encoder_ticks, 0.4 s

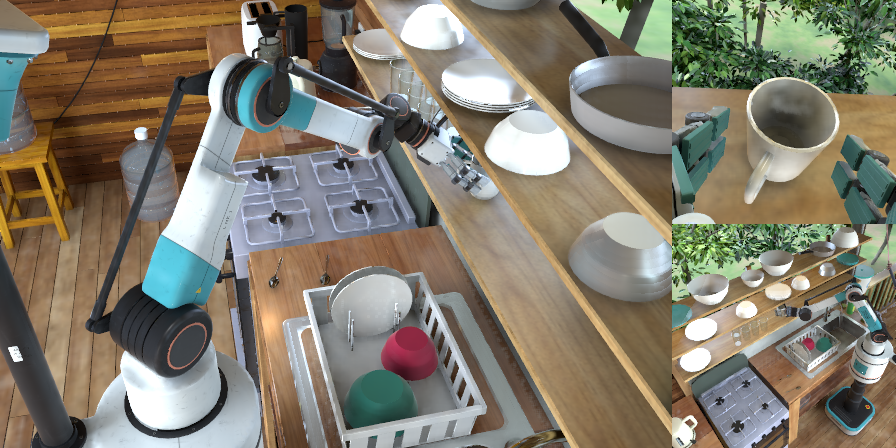R joints 50 37 125 -51 62 69, 403 -717 460, -22 -80 -56, -96 27 0, 105. Torso joints 397. Camera -783 -115 1334, 76 -17 -62, -22 -98 0
2620,2473,3472,1473,2752,2830,105,397

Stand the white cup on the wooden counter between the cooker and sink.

2638,2496,3470,1479,2736,2817,105,397
